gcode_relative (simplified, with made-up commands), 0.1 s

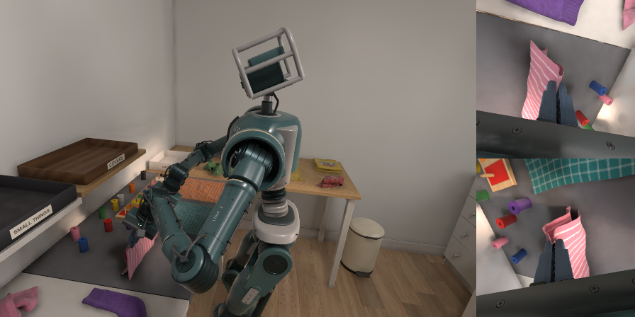R 429 41 132, 47 1 -88, -88 1 -47, 2. L 428 235 132, 46 0 -89, 89 0 46, 2. Base. Camera 19 927 732, 10 -93 -35, -99 -13 6

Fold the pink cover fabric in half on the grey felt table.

T1 G91 G1 X-6.7 Y-0.7 Z-5.8 A0.0 B0.9 C0.0 S0.0
T2 G91 G1 X-7.0 Y0.2 Z-5.8 A0.0 B0.9 C0.0 S0.1
